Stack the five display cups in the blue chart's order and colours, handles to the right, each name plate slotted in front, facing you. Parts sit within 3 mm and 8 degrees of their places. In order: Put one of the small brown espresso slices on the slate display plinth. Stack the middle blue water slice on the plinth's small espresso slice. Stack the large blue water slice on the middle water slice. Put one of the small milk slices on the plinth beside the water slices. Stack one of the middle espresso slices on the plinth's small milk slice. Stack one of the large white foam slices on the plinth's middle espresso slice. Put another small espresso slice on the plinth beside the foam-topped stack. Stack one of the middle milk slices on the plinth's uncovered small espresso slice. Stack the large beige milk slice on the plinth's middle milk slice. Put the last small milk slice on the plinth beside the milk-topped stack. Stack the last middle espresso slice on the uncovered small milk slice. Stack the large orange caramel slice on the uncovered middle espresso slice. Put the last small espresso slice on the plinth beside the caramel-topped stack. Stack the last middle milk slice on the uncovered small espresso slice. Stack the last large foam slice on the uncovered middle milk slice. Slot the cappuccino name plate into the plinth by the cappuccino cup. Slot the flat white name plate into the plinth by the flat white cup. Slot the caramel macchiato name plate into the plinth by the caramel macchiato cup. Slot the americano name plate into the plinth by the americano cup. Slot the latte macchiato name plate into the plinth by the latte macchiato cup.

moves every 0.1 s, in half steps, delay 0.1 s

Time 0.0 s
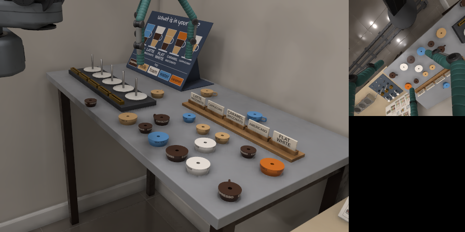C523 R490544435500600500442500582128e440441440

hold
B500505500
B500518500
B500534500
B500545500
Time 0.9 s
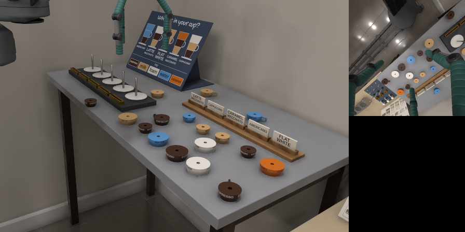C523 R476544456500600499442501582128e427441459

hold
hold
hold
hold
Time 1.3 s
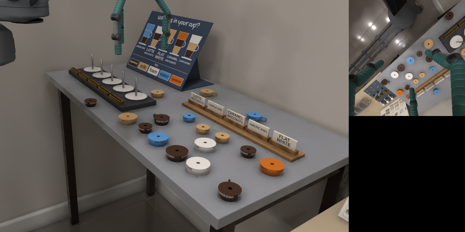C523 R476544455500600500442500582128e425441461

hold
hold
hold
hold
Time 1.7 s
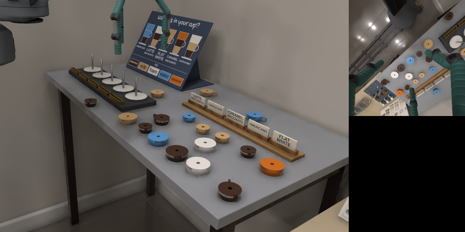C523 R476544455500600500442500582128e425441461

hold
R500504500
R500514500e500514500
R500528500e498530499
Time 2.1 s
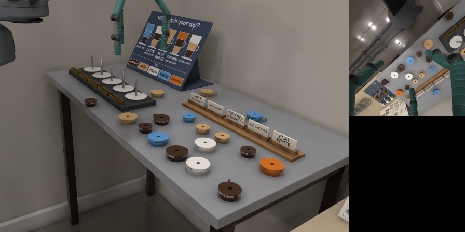C523 R476545456500600500442500582128e426441461

R500542500e500540500
R500550500e504542500
R500550500e504542500
R500544500e502542501
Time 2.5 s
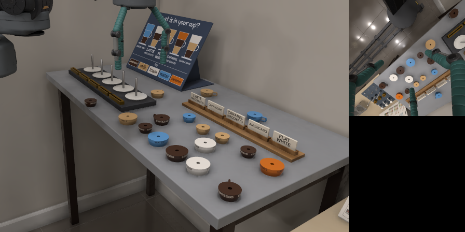C523 R476555456500600500442500582128e426448461

R500540500e500542500
R500538500e498540499
R500538500e498540499
R500540500e500540500
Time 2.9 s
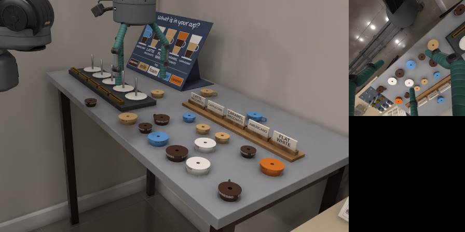C523 R476564456500600500442500582128e426458461

R500540500e500540500
R500538500e499540502
R500540500e500540500
R500536500e498540499
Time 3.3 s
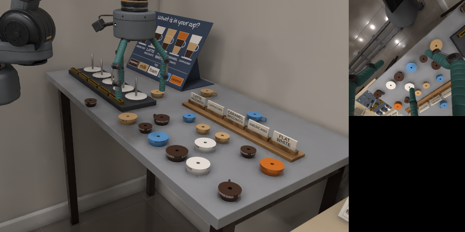C523 R476572456500600500442500582128e426466461

R500524500e493536501
R500510500
R500502500
hold
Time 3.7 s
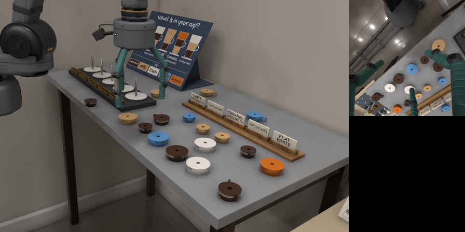C523 R476577456500600500442500582128e425473461

hold
hold
R500486500500500500460
R500470504500500500460
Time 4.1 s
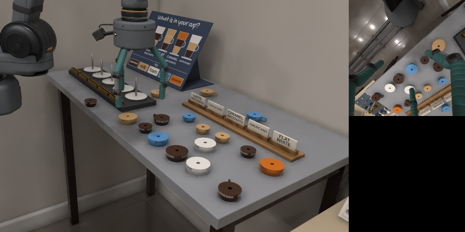C523 R476576456499600500442500582128e426473461

R505456525500500500460
R515454550500500500460
R523478574500500500460
R525512584500500500460
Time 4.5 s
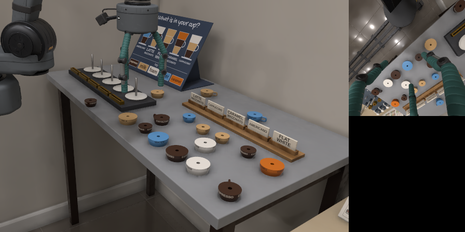C523 R478567463500600500443500582103e423473463

R520552571500500500460
R514578547500500500467
R506586523
R504580509
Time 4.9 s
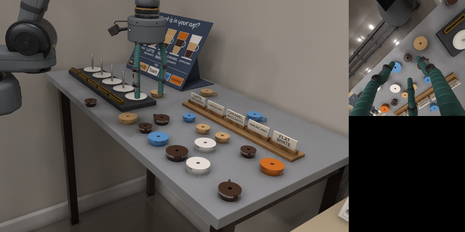C523 R482580476499600499442500582067e431475471

R501562503
R499542502
R500528500
R500520500501500498500
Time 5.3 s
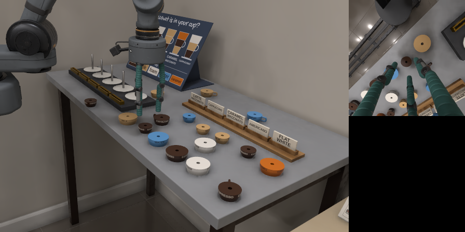C523 R482592477499600499442500582057e439478473

R501510498
hold
hold
hold
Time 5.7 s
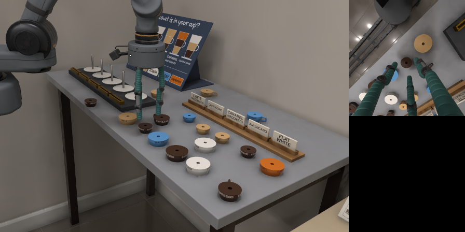C523 R482594477500600500442500582057e440478473

hold
R500516500
R500532500
R500548500
R501554498500500500460
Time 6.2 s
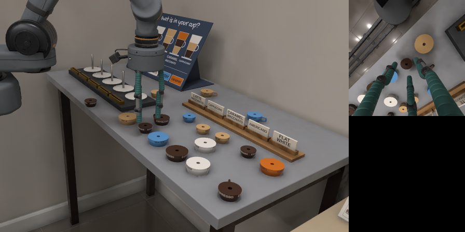C523 R482597477500600500442500582057e443480473

R500544500500500500460
R500526500501500498460
R500510500501500498460
R500502500500500500460
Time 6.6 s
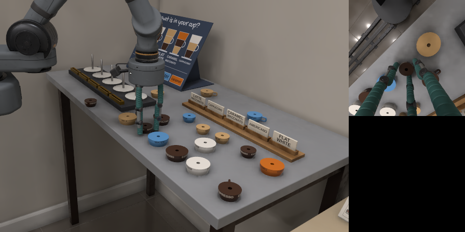C523 R482606477500600500442500582044e449483474

R500500500500500500460
hold
hold
hold
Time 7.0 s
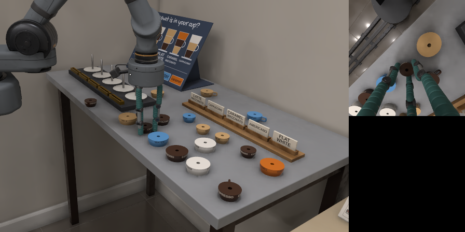C523 R482607477500600500442500582040e450484474

R500484500
R499462502
R496434509
R490412520
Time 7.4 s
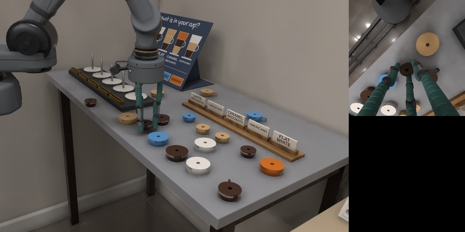C523 R482603477500600500443500582039e446482474

R479410541
R469422563
R460440580
R454456591
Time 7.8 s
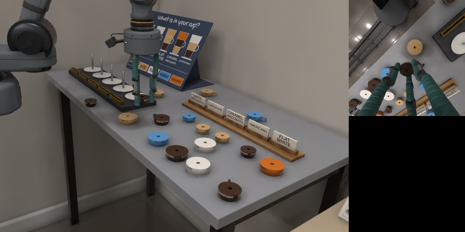C523 R478584485501600500443500582039e431475476

R452468597
R452478597
R452486597
R451492598
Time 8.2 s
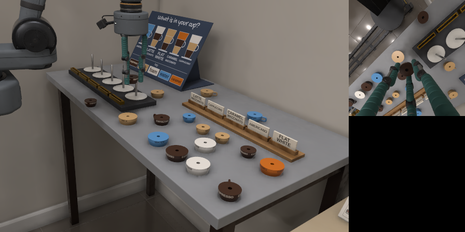C523 R468577505501600499443501582039e421473485

R451496598
R451500598
R451500598
R451500598502498501500
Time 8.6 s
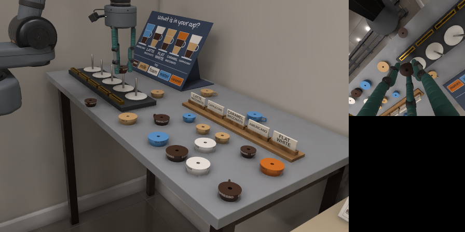C523 R458576527501600499443501582039e416473496

R451500598
R449500597502500501500
R451500598
R451500598
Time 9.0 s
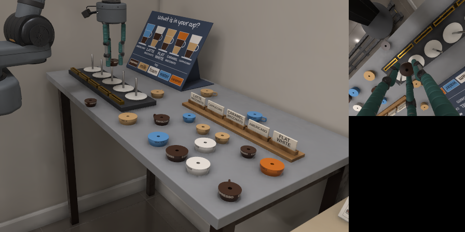C523 R447576548500600499442501582039e413475508

R451500598
R452500597
R452500597
R452500597
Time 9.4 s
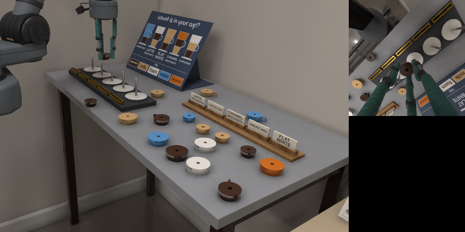C523 R436576570500600499442501582039e410479523

R451500598
R451502598
R451502598
R452502597
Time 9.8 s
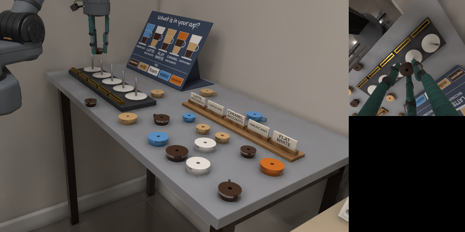C523 R426576591500600499442501582039e405486539

R453504593
R460506585
R470508563
R482512540
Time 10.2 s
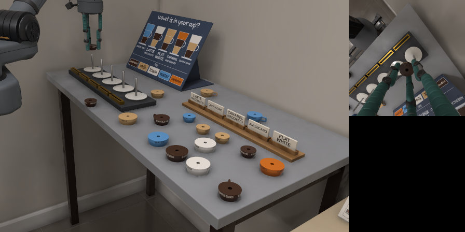C523 R415577611500600499442501582039e400499555

R495514520
R499516506502500501500
R502510501
hold
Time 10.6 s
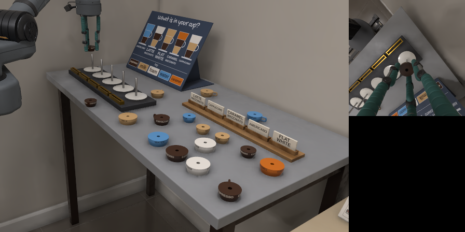C523 R413580616500600500443500582039e399505559

hold
R500500500
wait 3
R504504500
R511510501
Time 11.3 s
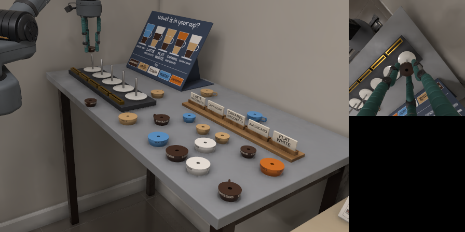C523 R413581616500600500443500582039e399505559

R511514501
R504518502
R500524500
R498534499
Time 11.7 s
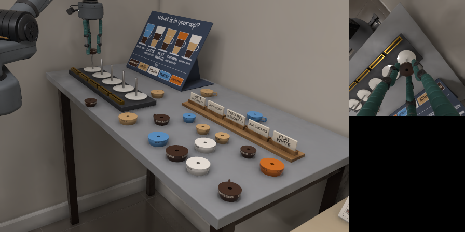C523 R415583617500600500443500582039e400506560

R500544500
R502552501
R502552501
R500548500
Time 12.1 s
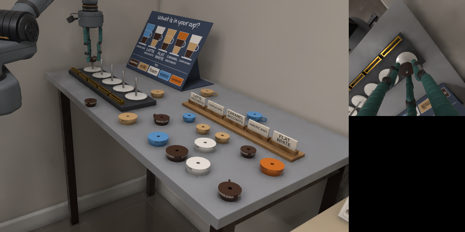C523 R415593617500600500442500582039e400508561

R500532500
R500516500500500500515
hold
hold
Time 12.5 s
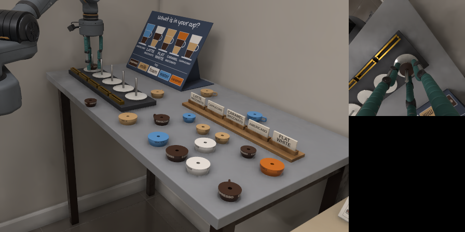C523 R415600616500600500442500582042e401510562

hold
hold
hold
R500484500
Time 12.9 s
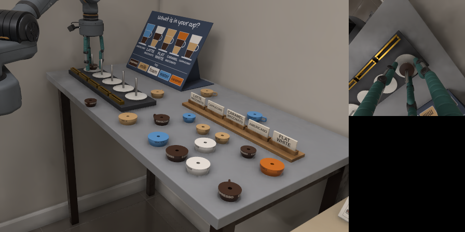C523 R415600616500600500442500582055e401510562

R500462500
R506434496501498498500
R516414490502496496524
R543418477503494495500
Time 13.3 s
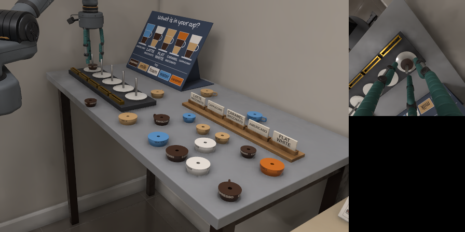C523 R416590616501600500442500581055e400507560

R569440461504494493500
R588468450503494490500
R594486446503492490500
R596496447502492492500
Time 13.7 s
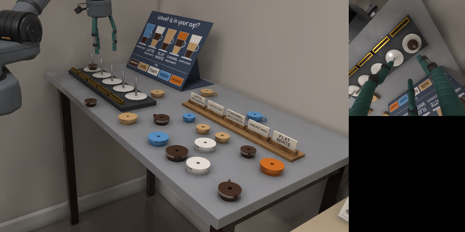C523 R431579607507600504438501578079e405497551

R597500446502492492500
R598502444503494490500
R594500446503494490500
R587498452502494492500
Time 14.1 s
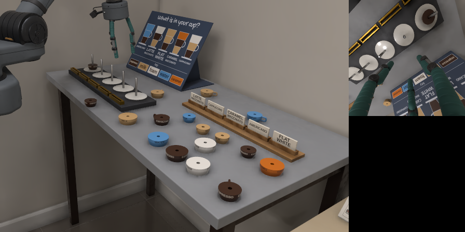C523 R452578595513599507434504575079e415492541

R577500458501496494500
R554500469
R531500482
R514500494
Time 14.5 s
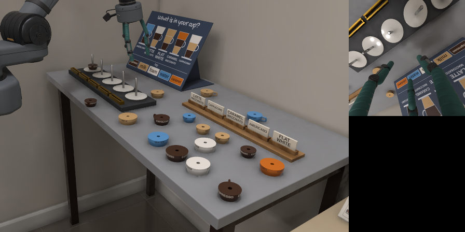C523 R466578587516598508432505573079e422490534

R504500497500500500500
hold
hold
B500499500
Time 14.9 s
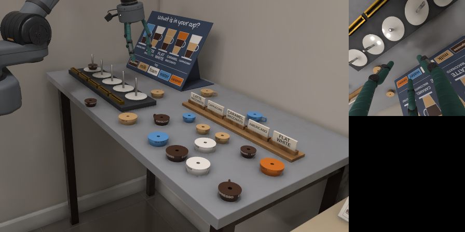C523 R467578587516598508432505573079e423490534

B500491500
B500478500
B500462500
B500451500
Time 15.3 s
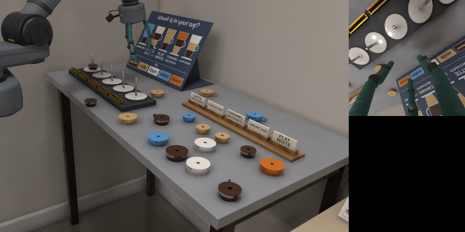C523 R470578582516598507432506573079e425490531

R504500496 B500444500
B500444500
B500448500
B500458500
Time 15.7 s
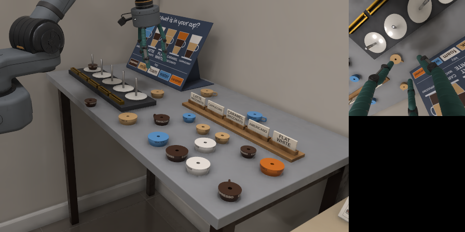C523 R485578562516598508432505573079e439490512

B500472500
B500487500
hold
hold
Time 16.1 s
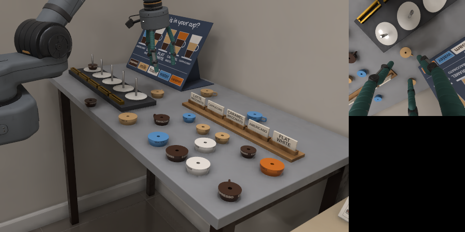C523 R491578553516598508432505573079e447490500

hold
hold
hold
hold
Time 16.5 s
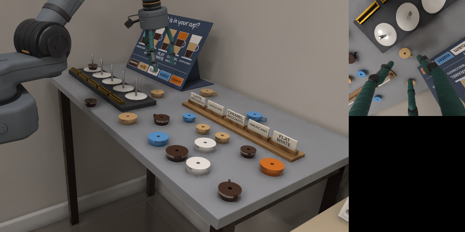C523 R491578554516598508432505573079e446490501

hold
R513500493
R530500481
R555500467502498496500
R575500457503494495500
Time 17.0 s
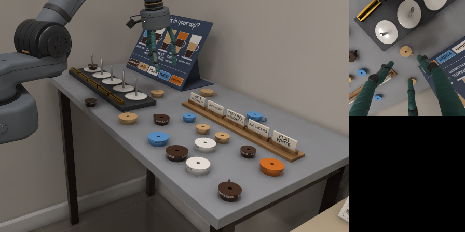C523 R494578552516598508432506573079e448490500

R586498449502494492500
R590500446503494490500
R590500446503494490500
R590498446503492490500
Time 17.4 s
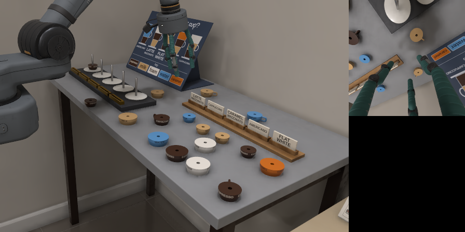C523 R511578541521597510429508570079e456490493

R590500446503492490500
R591500447504494488500
R591502447504494488500
R589504448503494490500
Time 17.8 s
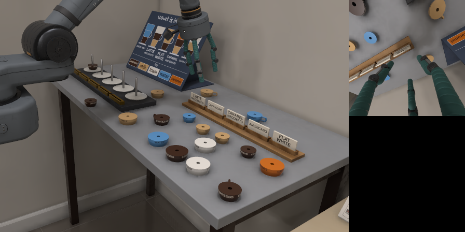C523 R531578530528595513426512566079e466492485

R590508446501494489500
R589510448502494487500
R589516448504494488500
R586520449503494490500
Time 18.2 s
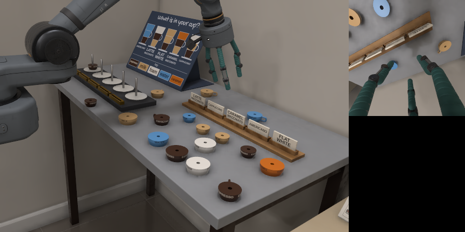C523 R550580518534593516424517562079e476496478

R577532454500494491500
R562540466502496492500
R538540481501498494500
R519534494
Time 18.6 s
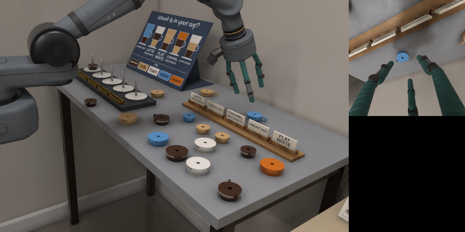C523 R567587508539590519422521559079e486505471

R508524502
R505518503
R504510502
hold
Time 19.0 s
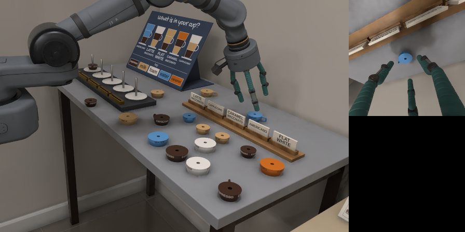C523 R570593507540590519422522559079e488509471

hold
hold
hold
R507514504
R515528505
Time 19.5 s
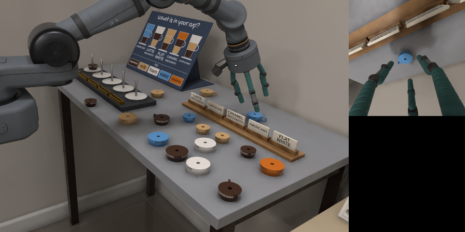C523 R570593507540590519422522559079e489509471

R524544510
R529550510502500501500
R522540509
R513524504
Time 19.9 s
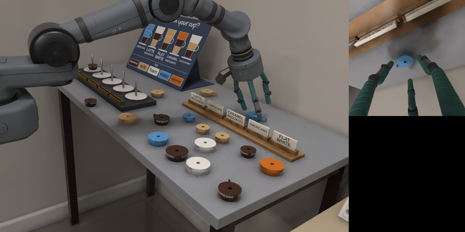C523 R574602509539590519422521559079e493519473

R504510504
hold
hold
R500500500500500500460
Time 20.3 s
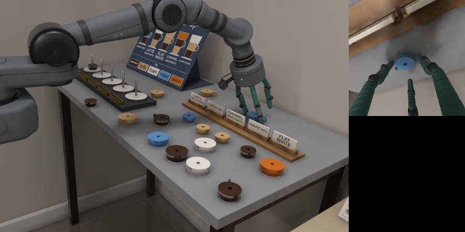C523 R576605510539590519422521559079e494524474

R500500500500500500460
R502500501500500500460
R502500501500500500460
R500500500500500500460
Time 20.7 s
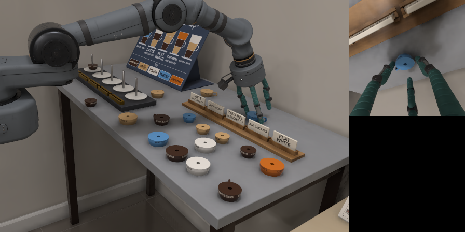C523 R576605510539590519422522559065e494524474

R500500500500500500490
R500500500500500500490
R500500500500500500490
hold
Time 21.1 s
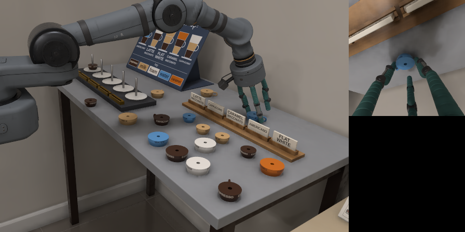C523 R576605510539590519422521559058e494524474

hold
R500486500
R500468500
R495440502
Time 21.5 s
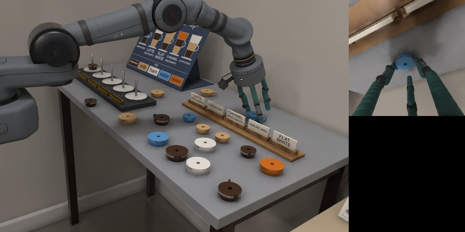C523 R576604510539590519422521559058e494523474

R486420506500502500500
R467416517500504500500
R451422527499508502500
R435436537499508502500
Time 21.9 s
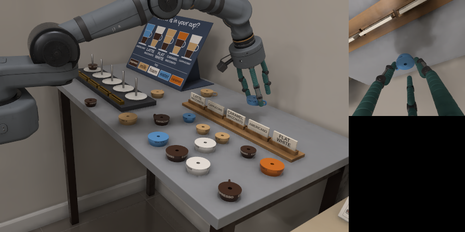C523 R573588512540590519423521561058e490514474

R423452542499508502500
R418464544500508500500
R415474545499508502500
R412482545499508502500
